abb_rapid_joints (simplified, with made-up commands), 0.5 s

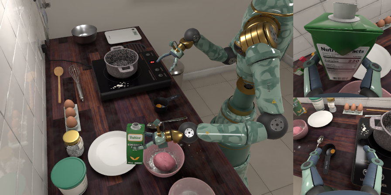R joints 19 -8 -38 111 21 -75 76, 355 153 183, 41 71 -57, 87 -50 0, 76, tips 0 -44 96, 0 44 97. L joints -39 38 39 102 2 -12 118, 282 546 151, 84 49 -21, 40 -84 -37, 48, tips 0 28 96, 0 -31 97. Torso joints 507. Camera 44 940 773, 33 -65 -68, -89 -45 0
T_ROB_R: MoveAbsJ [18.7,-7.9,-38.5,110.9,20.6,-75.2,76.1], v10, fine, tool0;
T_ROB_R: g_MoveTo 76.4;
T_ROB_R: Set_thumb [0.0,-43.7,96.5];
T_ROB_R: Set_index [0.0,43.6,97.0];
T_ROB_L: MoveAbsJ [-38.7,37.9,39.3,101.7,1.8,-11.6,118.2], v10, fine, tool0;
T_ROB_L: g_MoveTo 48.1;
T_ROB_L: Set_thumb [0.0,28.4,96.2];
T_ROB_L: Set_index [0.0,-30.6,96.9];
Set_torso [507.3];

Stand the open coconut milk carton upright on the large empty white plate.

T_ROB_R: MoveAbsJ [18.7,-7.9,-38.5,111.0,20.5,-75.3,76.2], v10, fine, tool0;
T_ROB_R: g_MoveTo 76.1;
T_ROB_R: Set_thumb [0.0,-43.9,96.4];
T_ROB_R: Set_index [0.0,43.7,97.0];
T_ROB_L: MoveAbsJ [-11.5,30.5,31.1,98.8,-6.9,-31.2,124.5], v300, fine, tool0;
T_ROB_L: g_MoveTo 33.2;
T_ROB_L: Set_thumb [0.0,5.4,90.2];
T_ROB_L: Set_index [0.0,4.4,85.9];
